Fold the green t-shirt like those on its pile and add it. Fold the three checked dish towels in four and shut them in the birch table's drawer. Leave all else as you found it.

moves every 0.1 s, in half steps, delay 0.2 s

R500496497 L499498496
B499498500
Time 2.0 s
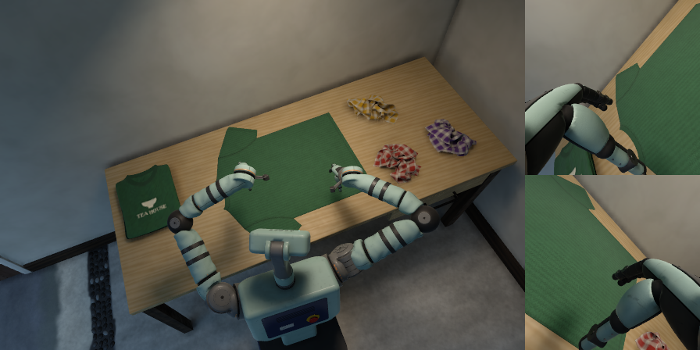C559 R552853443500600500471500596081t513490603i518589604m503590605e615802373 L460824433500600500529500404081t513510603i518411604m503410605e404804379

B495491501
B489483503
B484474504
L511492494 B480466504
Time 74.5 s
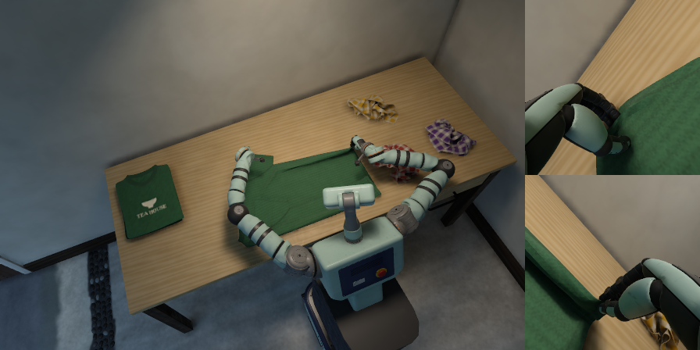C559 R581887509487593535466462586000t512531605i518542606m504541606e668861454 L452897503499600502516502401021t512478604i518444605m503446605e448851405

L500504492t501496500i500505500m500505500
L501504493t501496500i500505500m500505500
L500504492t501496500i500506500m500505500
Lt501496500i500506500m500505500
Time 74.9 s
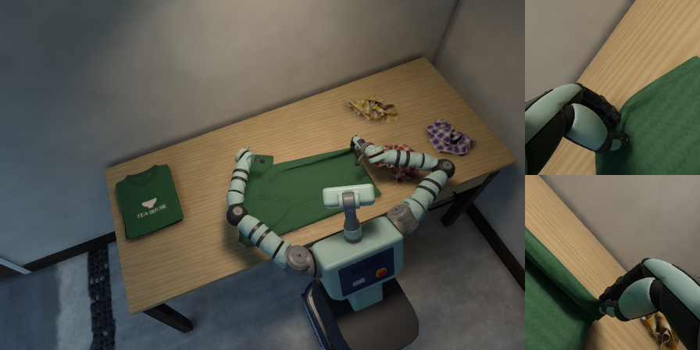C559 R581887509487593535466462586000t512531605i518542606m504541606e668861454 L452897502499600503516503401012t512475604i518448606m503451605e448851404

Lt501496500i500507500m500505500
Lt501495500i500507499m500505500
Lt501494500i500508498m500506500
Lt501494500i500507498
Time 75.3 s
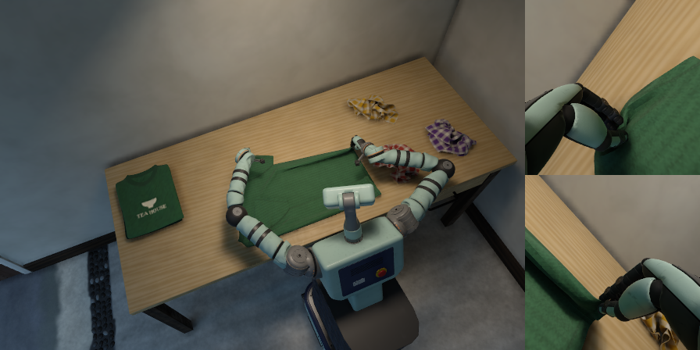C559 R582887509487593535466462586000t512531605i518542606m504541606e668861454 L452897502499600503516503401004t512472605i518454607m503457606e447851403

Lt502488496i499508497m500504498
Lt503475490i498516493m501509495
Lt505465482i496522488m502513492
Li497522488
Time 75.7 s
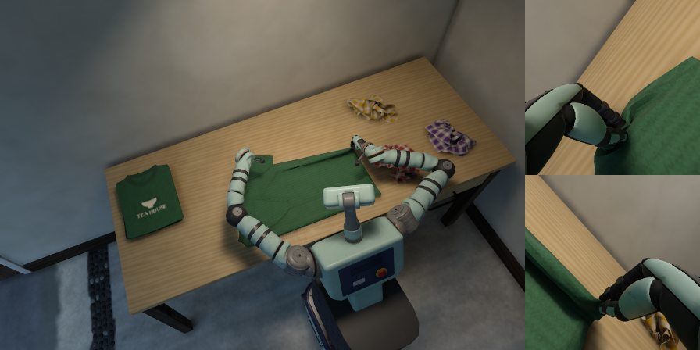C559 R582887509487593535466462586000t512531605i518542606m504541606e668861454 L452897502499600503516503401000t512471605i517459605m503459606e447851403

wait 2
L501498496m502512493
L501490493501500501500
L500480492
L504472487503498500500
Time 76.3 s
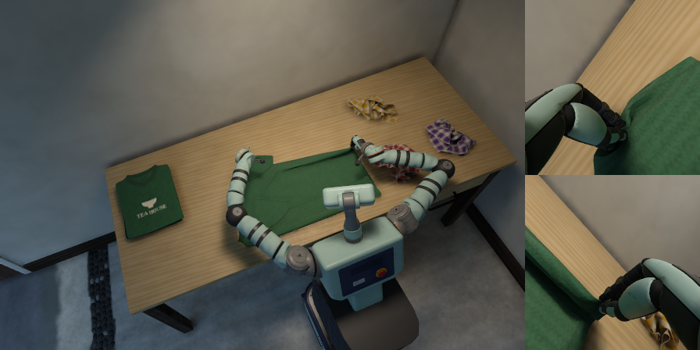C559 R581887509487593535466463586000t512531605i518542606m504541606e668861454 L452896501499600503516503401000t512470605i518459605m503460606e447850403

R501496496 L508468477504498501500
L511464469507496501500
L514462460507496501500
L517460452506496503500
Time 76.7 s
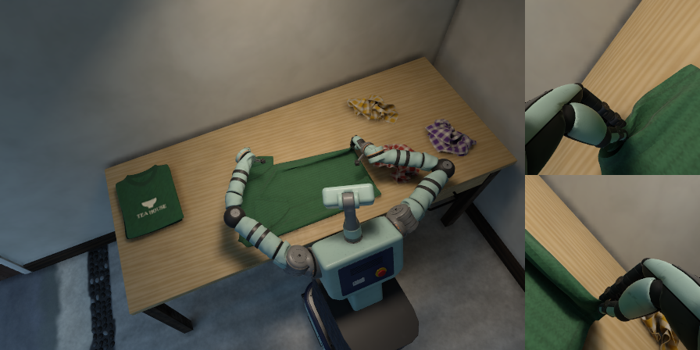C559 R581887509487593535466462586000t512531605i518542606m504541606e668860454 L453891498498600505518506402000t512470605i518459605m504460606e444846398

L519458446506494503500
L521458445507494501500
L519460446507496501500
L519464449509496503500
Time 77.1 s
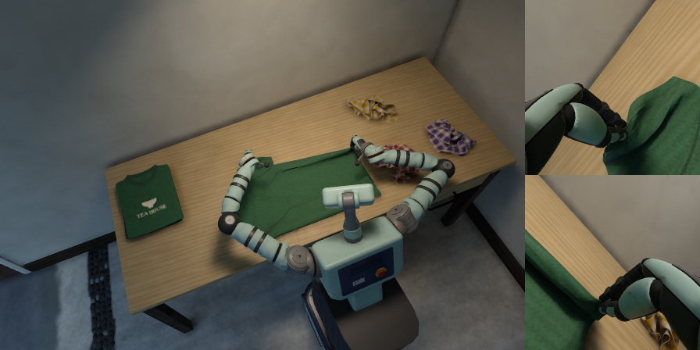C559 R581887509487593535466462586000t512531605i518542606m504541606e668860454 L457883488495599511522512403000t512470605i518459605m504460606e440841388

L519466452510496501500m501512493
L518466450511494503500
L518466450511494503500
L521468450511496503500e497484466
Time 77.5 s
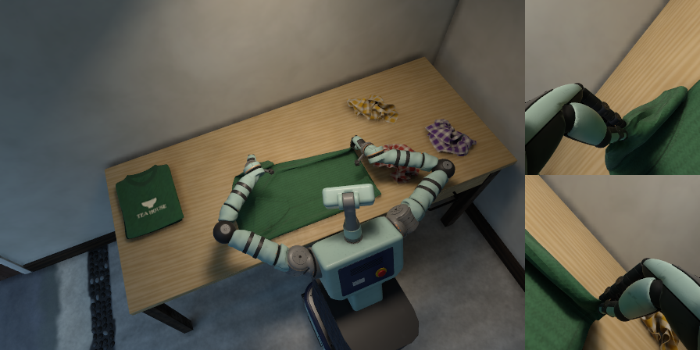C559 R581887509487593535466462586000t512531605i518542606m504541606e668860454 L461875478493598518525520405000t512470605i518459605m503460606e437838378

L519470449511496503500
L518472453511496503500
L513482470506496503500
hold
